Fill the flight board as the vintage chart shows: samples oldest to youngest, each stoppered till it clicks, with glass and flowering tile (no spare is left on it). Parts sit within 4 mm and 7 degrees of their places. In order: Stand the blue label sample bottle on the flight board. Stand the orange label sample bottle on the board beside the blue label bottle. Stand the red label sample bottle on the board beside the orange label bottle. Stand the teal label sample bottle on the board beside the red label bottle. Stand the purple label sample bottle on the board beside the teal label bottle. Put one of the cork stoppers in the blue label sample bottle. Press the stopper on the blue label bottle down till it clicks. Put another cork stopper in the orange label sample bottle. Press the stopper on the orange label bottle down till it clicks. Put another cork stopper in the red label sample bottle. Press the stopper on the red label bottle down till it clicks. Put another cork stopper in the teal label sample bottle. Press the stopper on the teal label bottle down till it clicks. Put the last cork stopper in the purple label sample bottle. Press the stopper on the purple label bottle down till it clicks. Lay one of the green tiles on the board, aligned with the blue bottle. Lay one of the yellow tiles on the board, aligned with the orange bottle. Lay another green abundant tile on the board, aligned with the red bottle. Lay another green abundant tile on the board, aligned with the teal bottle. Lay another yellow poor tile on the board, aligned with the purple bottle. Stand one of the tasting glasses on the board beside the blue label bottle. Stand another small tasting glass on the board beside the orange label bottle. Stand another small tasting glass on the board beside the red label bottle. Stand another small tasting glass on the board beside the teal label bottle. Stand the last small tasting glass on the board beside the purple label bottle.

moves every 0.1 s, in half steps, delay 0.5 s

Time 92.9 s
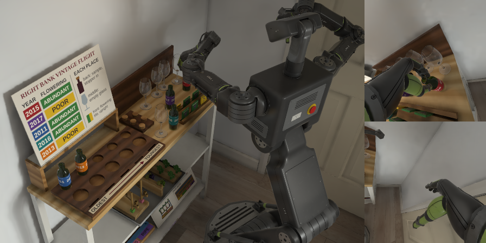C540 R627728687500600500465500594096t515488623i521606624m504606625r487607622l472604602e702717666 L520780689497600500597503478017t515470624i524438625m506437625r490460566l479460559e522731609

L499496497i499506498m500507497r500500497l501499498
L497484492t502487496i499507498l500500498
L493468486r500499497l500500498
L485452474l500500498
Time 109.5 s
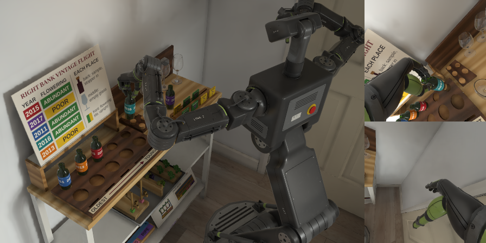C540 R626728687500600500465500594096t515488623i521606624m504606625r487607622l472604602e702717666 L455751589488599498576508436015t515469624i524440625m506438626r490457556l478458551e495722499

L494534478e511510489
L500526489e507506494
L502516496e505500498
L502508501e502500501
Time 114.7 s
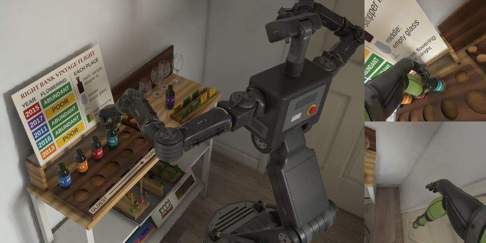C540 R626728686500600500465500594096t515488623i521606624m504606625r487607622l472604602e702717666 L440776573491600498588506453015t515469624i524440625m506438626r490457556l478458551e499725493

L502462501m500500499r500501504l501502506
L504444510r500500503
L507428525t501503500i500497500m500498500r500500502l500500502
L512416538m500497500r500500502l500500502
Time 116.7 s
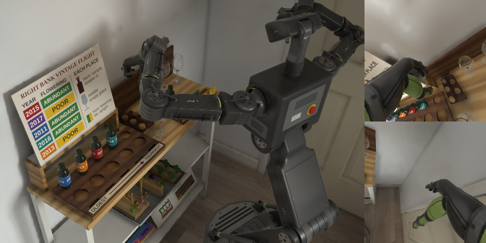C540 R626728687500600500465500593096t515488623i521606624m504606625r487607622l472604602e702717666 L465746619494600499586505449037t515479624i524427626m506427625r490460566l479461560e484711532

L572542556e510508574
L569538548e512504568
L558534537e514506560
L541528526
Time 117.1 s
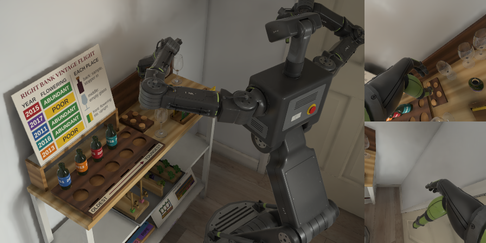C540 R626728687500600500465500594096t515488623i521606624m504606625r487607622l472604602e702717666 L479756635496600500585504447037t515479624i524427626m506427625r490460566l479461560e484712548

L525526513
L509514504
L503504499501502498500
hold
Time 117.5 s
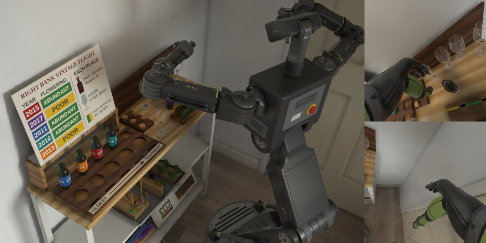C540 R627728687500600500465500594096t515488623i521606624m504606625r487607622l472604602e702717666 L494765647497600501584503446037t515479624i524427626m506427625r490460566l479461560e487713562

L500498496500500500500
hold
hold
L501506498
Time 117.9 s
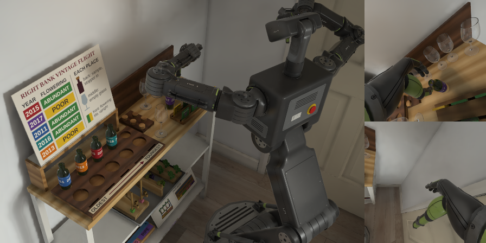C540 R627728687500600500465500594096t515488623i521606624m504606625r487607622l472604602e702717666 L499770650497600502584503446037t515479624i524427626m506427625r490460566l479461560e487715566

L501516498
L499524497
L499528497t500495500i500506500m500505500
L502528496
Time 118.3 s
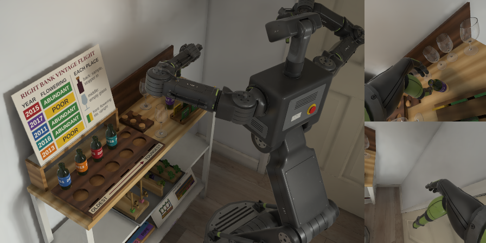C540 R627728687500600500465500594096t515488623i521606624m504606625r487607622l472604602e702717666 L499770650498600501584503446037t515479624i524427626m506427625r490460566l479461560e487715566

L502526496t500495500i500506500m500505500
L499516497t500495500i500506500m500505500
L499508497t500496500i500506500m500505500
L499502497t500496500i500506500m500505500
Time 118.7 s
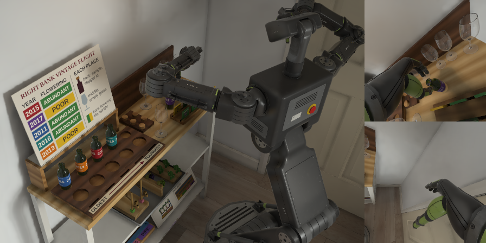C540 R627728687500600500465500594096t515488623i521606624m504606625r487607622l472604602e702717666 L499775650498600501584503446035t515478624i524428626m506428625r490460566l479461560e487718566

Lt500495500i500506500m500505500
Lt500501500i500506500m500505500
Lt500498499i499502499m500501499
Lt500492498i499503499m500502499r500500499l500500499
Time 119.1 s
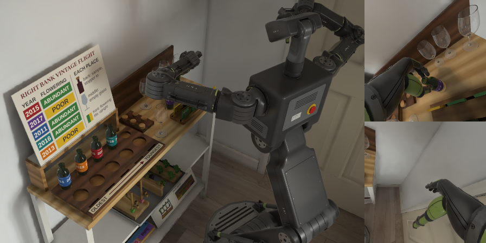C540 R627728687500600500465500594096t515488623i521606624m504606625r487607622l472604602e702717666 L499779650498600501584503446021t515472625i524437626m506435625r490460566l479461560e487720567

Lt501485496i499504498m500503498r500500497l500500497
Lt501488497l501500497
Lr500500497
Lt500491498m500505498r500500497l501499497
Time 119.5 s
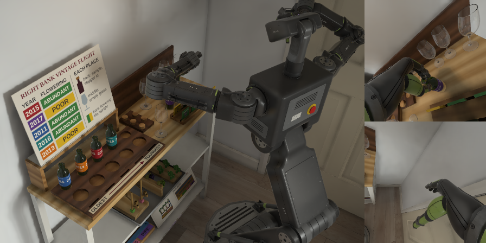C540 R627728687500600500465500594096t515488623i521606624m504606625r487607622l472604602e702717666 L499780650498600502584503446017t515473625i524442626m506439626r490460566l479461560e487720567

hold
Lr500500497l500500498
Lt501490497r500500497l500500498
hold
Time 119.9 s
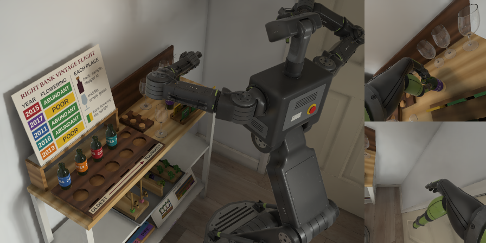C540 R627728687500600500465500594096t515488623i521606624m504606625r487607622l472604602e702717666 L499780650498600501584503446015t515470624i524441626m507438625r490460563l479461557e487720567

L497498497r500499498l500499498
hold
hold
Lr499499499l500499499
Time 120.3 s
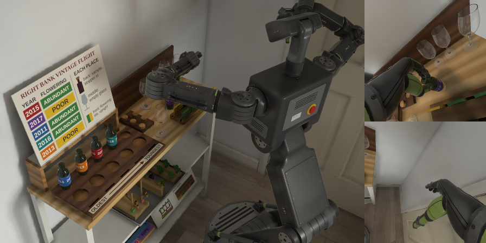C540 R627728687500600500465500594096t515488623i521606624m504606625r487607622l472604602e702717666 L499780650498600501584503446015t515470624i524441625m507438625r490460560l479461554e487720567

hold
L498490495
L495476491m499505498r500499499l500499499
L486466481
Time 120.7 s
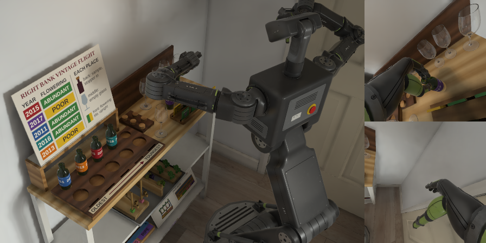C540 R627728687500600500465500593096t515488623i521606624m504606625r487607622l472604602e702717666 L499780650498600501584503446015t515470624i524441625m507438625r490460558l479460552e487720566

L476464464t501488497i499505498m499506498r500498499e490480461
L463466448499498502500t501487497i498506498e488478445
L452468434498496504500t501486496m500507497
L443470424498496506500
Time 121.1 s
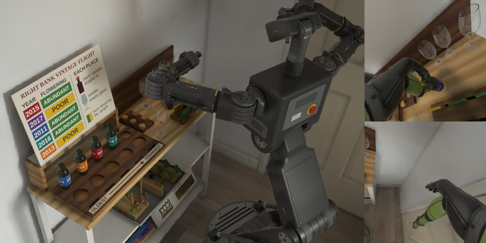C540 R626728687500600500465500594096t515488623i521606624m504606625r487607622l472604602e702717666 L498778649498600501584503446015t515470624i524441625m507438625r490459557l478459552e487719565

L440470421498498506500i499507498
L439476418496496505500
L439480418496496505500e503498416
L437484417497496507500e508498414
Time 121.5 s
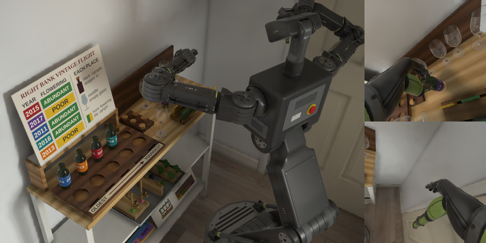C540 R627729687500600500465500594096t515488623i521606624m504606625r487607622l472604602e702717666 L491771639496600501585504447015t515469624i523441625m506438625r490457556l478458551e484716554

L437488417497496507500
L439492418498496506500
L439494418498496506500
L445500425498496506500
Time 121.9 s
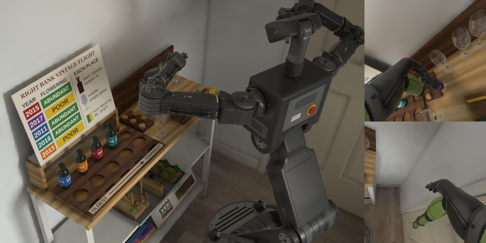C540 R626728687500600500464500593096t515488623i521606624m504606625r487607622l472604602e702717666 L477766622492600498586506449015t515469624i524441626m506438625r490457556l478458551e484716534

L454504435498496506500
L465508450
L475514466
L487518479
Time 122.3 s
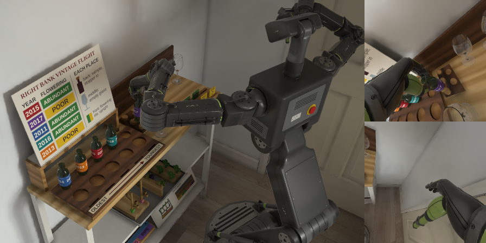C540 R626728687500600500465500593096t515488623i521606624m504606625r487607622l472604602e702717666 L463765604487599497587509451015t515469624i524441626m506438625r490457556l478458551e487719516

L495518491
L502512496
L503504499
hold
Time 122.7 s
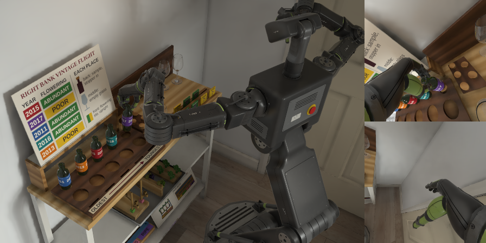C540 R626728686500600500465500593096t515488623i521606624m504606625r487607622l472604602e702717666 L454767593485599495588511453015t515469624i524441626m506438625r490457556l478458551e491721506

hold
hold
hold
hold
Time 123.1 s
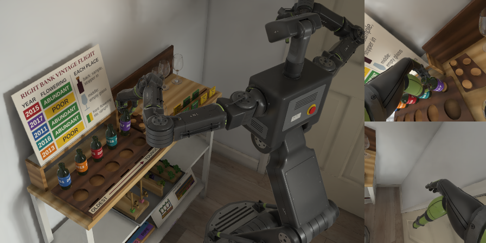C540 R626728687500600500465500594096t515488623i521606624m504606625r487607622l472604602e702717666 L453771592485599495587511453015t515469624i524441626m506438625r490457556l478458551e492722505

L504494502
hold
Lt500487497
hold
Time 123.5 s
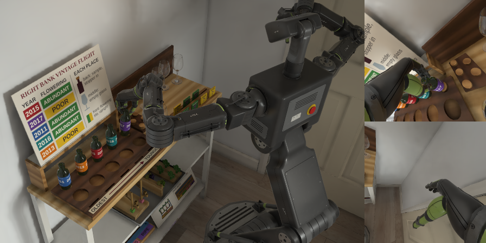C540 R626728687500600500465500593096t515488623i521606624m504606625r487607622l472604602e702717666 L453771592485599495588511453015t515469624i524441626m506438625r490457556l478458551e491722505

hold
L503498499
L503502499
L502504496
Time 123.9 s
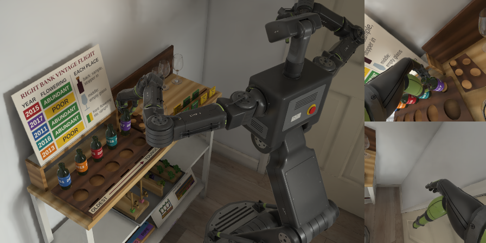C540 R626728687500600500465500594096t515488623i521606624m504606625r487607622l472604602e702717666 L453771592485599495588511453015t515469624i524441626m506438625r490457556l478458551e491722506

L502502496
L501502498
L503504499
L504504500
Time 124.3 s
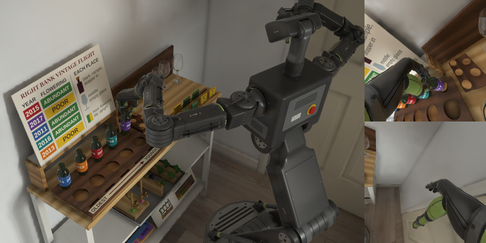C540 R626728687500600500465500594096t515488623i521606624m504606625r487607622l472604602e702717666 L454771592485599495588511453015t515470625i524442625m506438625r490457556l478458551e491722506

L504502500
L503500499
L499500497
L497500497
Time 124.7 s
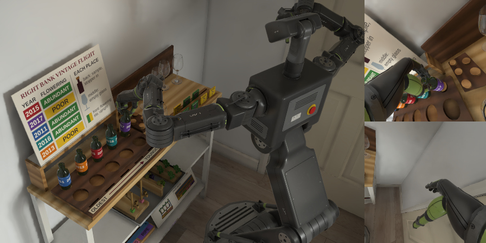C540 R626728687500600500465500594096t515488623i521606624m504606625r487607622l472604602e702717666 L453773592485599495588511453015t515470625i524442625m506438625r490457556l478458551e491722506

hold
L504498500
L508498501
L510498502
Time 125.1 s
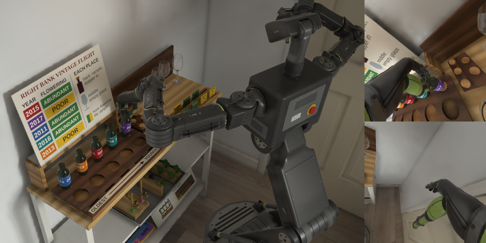C540 R626728687500600500465500594096t515488623i521606624m504606625r487607622l472604602e702717666 L454774592485599495588511453015t515470625i524442625m506438625r490457556l478458551e491722506

L506498500
L501500498501500498500
L495502496502500496500
L491500496502500494500
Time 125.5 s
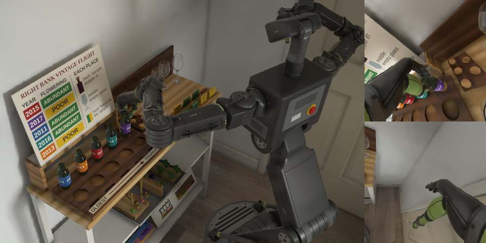C540 R626728687500600500465500594096t515488623i521606624m504606625r487607622l472604602e702717666 L454774592485599495588511453015t515470625i524442625m506438625r490457556l478458551e491723506

L491500496500500494500
L493500497500500494500t502486496i499505498
L496498498502500496500
L501498498
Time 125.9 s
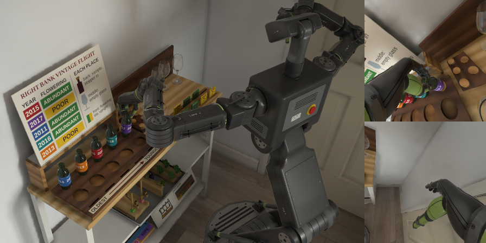C540 R626728687500600500465500594096t515488623i521606624m504606625r487607622l472604602e702717666 L454775592487599496588510453015t515470625i524442625m506438625r490457556l478458551e491723505

hold
hold
hold
Lt501490497i499504499m500506498
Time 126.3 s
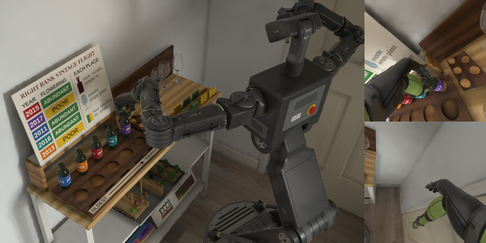C540 R626728687500600500465500593096t515488623i521606624m504606625r487607622l472604602e702717666 L452776592491600496588506453015t515469625i524442625m506438625r490457556l478458551e491723505

Lt500497499i500501499m500502499
Lt500501500i500499500m500499500
Lt500503500i500497500m500497500
Lt500505500i500495500m500495500
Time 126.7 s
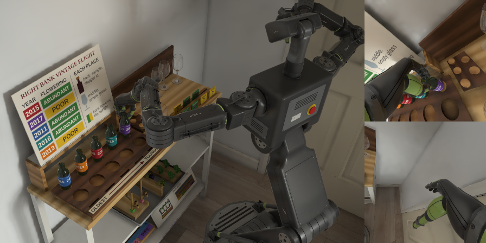C540 R626728687500600500465500594096t515488623i521606624m504606625r487607622l472604602e702717666 L452776592491600497588506453015t515469625i524441625m506438625r490457556l478458551e491723505

L503494499t500507500i500489500m500492500r500502504l501502502
L503480499t500504500i500492500r500501504l500501503
L502462501m500497500r500502507l501502506
L503442508500502500500m500501500r500500504l500501503
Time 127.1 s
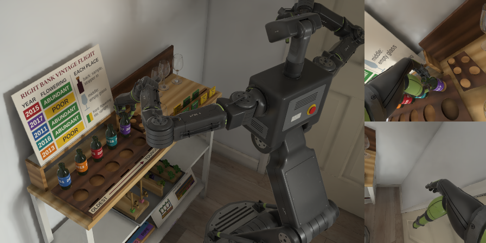C540 R626728687500600500465500594096t515488623i521606624m504606625r487607622l472604602e702717666 L452776592491600497588506453018t515471625i524440625m506436626r490457556l478458551e491723505

L506430518500506500500t501505500i500495500m500496500r500500503l501502503
L507426525501512498500r500500502l501501503
L507430529501516498500r500500502e493478521
L508448532501518498500t500502500i500498500r500500502
